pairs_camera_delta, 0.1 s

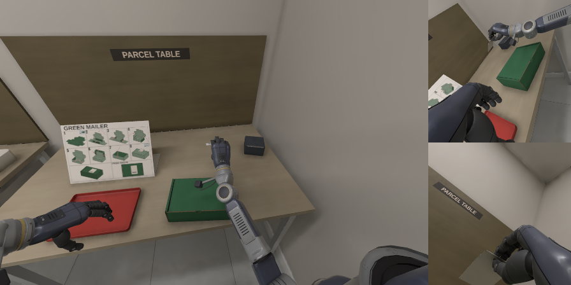R -2 9 699, -16 -34 93, -4 -94 -35, 0, tips 15 43 123, 21 54 125, 4 56 124, -13 52 121, -27 53 109. L -336 249 429, 10 71 70, -54 63 -56, 70, tips 15 -5 124, 21 -89 126, 4 -89 125, -12 -90 121, -27 -88 109. Base. Head -12 36. Camera 1464, 0 -81 -59

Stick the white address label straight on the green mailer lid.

R: position x=-45 y=+11 z=-16 rotation rx=+0.4 ry=-4.4 rz=-2.9 thumb thumb_x=+1 thumb_y=+5 thumb_z=-2 index index_x=+0 index_y=-4 index_z=-2 middle middle_x=+0 middle_y=-1 middle_z=-1 ring ring_x=+0 ring_y=+0 ring_z=+0 little little_x=+0 little_y=-1 little_z=+0 | L: position x=+0 y=+0 z=+0 grip=+1 thumb thumb_x=+0 thumb_y=+0 thumb_z=+0 middle middle_x=+0 middle_y=+0 middle_z=+1 ring ring_x=+0 ring_y=+0 ring_z=+0 little little_x=-1 little_y=-3 little_z=-1 | base forward=+0 left=+0 turn_left=+0.0
